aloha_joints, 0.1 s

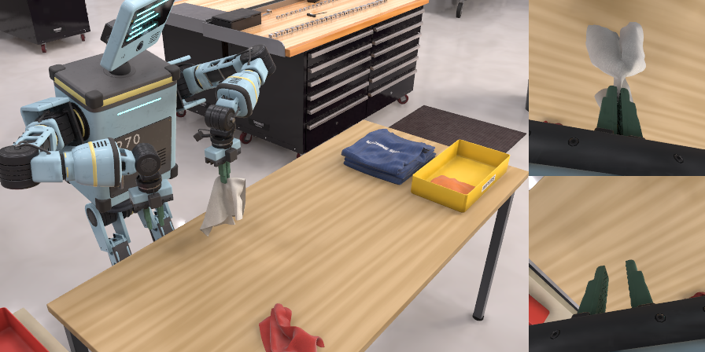R joints 115 45 -104 112 -82 83 -95, 417 -202 241, -1 0 -100, 34 94 0, 24. L joints 124 21 -110 102 109 -75 77, 424 69 268, 1 1 -100, -4 100 1, 3. Torso joints 505. Base. Camera 1522 -909 1138, -59 62 -51, 73 68 -2
[2.168, 0.374, -1.928, 1.781, 1.905, -1.317, 1.338, 0.02, 2.010, 0.789, -1.818, 1.961, -1.423, 1.447, -1.656, 0.22, 0.505, 0.000, 0.000, 0.000]

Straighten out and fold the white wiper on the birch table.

[2.168, 0.374, -1.928, 1.781, 1.905, -1.317, 1.338, 0.04, 2.010, 0.789, -1.818, 1.960, -1.423, 1.447, -1.657, 0.22, 0.505, 0.000, 0.000, 0.000]
